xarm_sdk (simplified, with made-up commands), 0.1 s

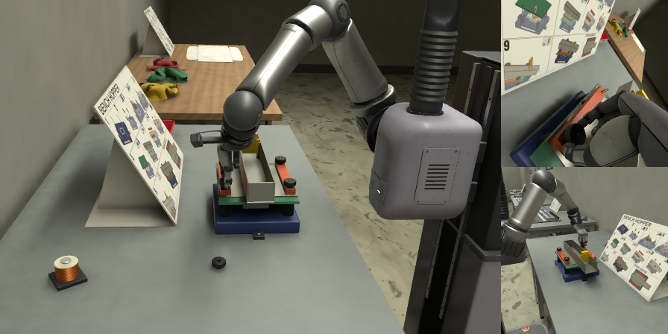R 433 -46 111, 0 0 -100, 12 -99 0, 13, tips 13 21 104, 13 58 105, 5 36 62, -8 34 55. Base. Camera 480 878 522, -10 -92 -38, -100 9 4
arm.set_servo_cartesian([432.5, -45.5, 111.5, -179.9, 0.2, 6.7])
arm.set_gripper_position(142)
arm.move_thumb(12.7, 20.8, 104.3)
arm.move_index(12.6, 57.5, 105.2)
arm.move_middle(5.1, 36.3, 62.3)
arm.move_ring(-8.3, 34.0, 55.2)
base.move(0.0, 0.0, 0.0)

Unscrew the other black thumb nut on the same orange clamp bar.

arm.set_servo_cartesian([431.5, -47.2, 110.9, -179.9, 0.2, 33.2])
arm.set_gripper_position(0)
arm.move_thumb(12.6, 28.9, 102.3)
arm.move_index(13.6, 49.5, 103.2)
arm.move_middle(4.9, 36.3, 62.2)
arm.move_ring(-8.3, 33.9, 54.8)
base.move(-0.2, -0.1, 0.0)
